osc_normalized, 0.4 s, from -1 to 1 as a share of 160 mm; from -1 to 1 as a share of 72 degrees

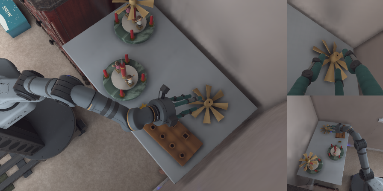R 663 -565 89, 86 -25 -44, 40 -19 89, 51. Camera 323 -652 1051, 20 23 -95, 77 -63 0

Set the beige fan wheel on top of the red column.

[0.198, -0.161, -0.139, -0.042, 0.004, -0.010, 0.21]
